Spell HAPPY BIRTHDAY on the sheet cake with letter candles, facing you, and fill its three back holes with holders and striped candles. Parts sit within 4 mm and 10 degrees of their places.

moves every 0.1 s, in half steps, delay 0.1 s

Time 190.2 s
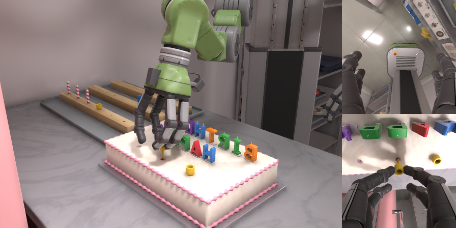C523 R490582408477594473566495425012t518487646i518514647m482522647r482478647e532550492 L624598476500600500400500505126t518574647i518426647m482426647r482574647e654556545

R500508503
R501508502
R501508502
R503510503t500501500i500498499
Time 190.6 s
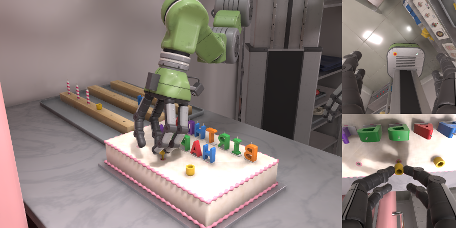C523 R490584408477594473566495425012t518487646i518514647m482522647r482478647e532551493 L624598476500600500400500505126t518574647i518426647m482426647r482574647e654556545

R503510503i500496499
R503510503i500495498
R501508502t500503500i500492498
R501504502t500505499i500491497
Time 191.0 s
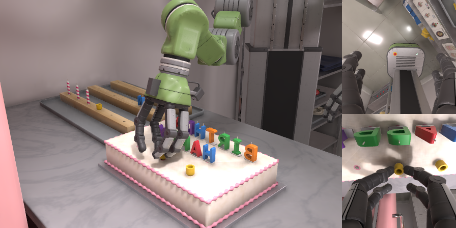C523 R490587408477594473566495425013t518485647i518515647m482522647r482478647e532552493 L624598476500600500400500505126t518574647i518426647m482426647r482574647e654556545

Rt500507498i500490496
hold
hold
Rt500488500i500508500
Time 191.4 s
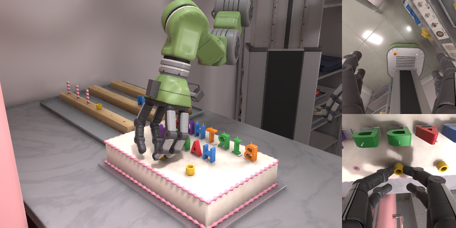C523 R490587408477594473566495425012t518486648i518514647m482522647r482478647e532552493 L624598476500600500400500505126t518574647i518426647m482426647r482574647e654556545

Rt500488498i500507499
Rt500488498i500507499
Rt500497500i500506500
Rt500503501i500502501
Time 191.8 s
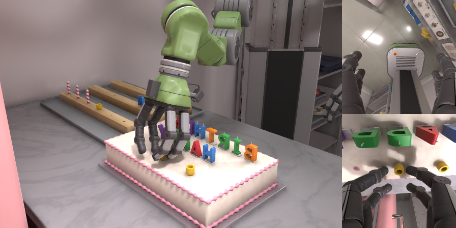C523 R490587408477594473566495425032t518473646i518521646m482522647r482478647e532552493 L624598476500600500400500505126t518574647i518426647m482426647r482574647e654556545

Rt500505501i500500501
Rt500504500
hold
hold
R503468503500498500500
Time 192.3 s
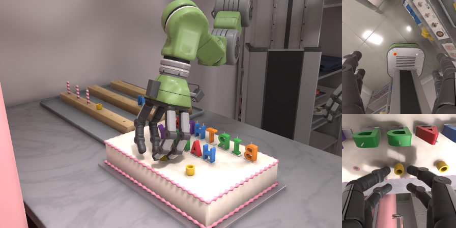C523 R490587408477594473566495425027t518478647i518521647m482522647r482478647e532552493 L624598476500600500400500505126t518574647i518426647m482426647r482574647e654556545

R499440508500494500500
R485438535501480502500
R471460565501468502500
R462480583501462502500
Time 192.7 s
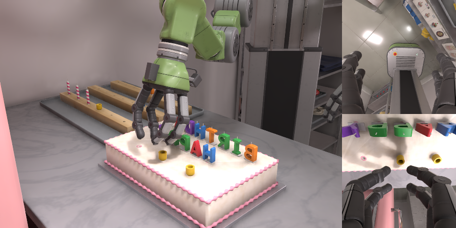C523 R488577413479594471573495432027t518478647i518521647m482522647r482478647e529552496 L624598476500600500400500505126t518574647i518426647m482426647r482574647e654556545

R457492590503460500500
R457498592503460500500
R458500591503460500500
R460500593503460500500
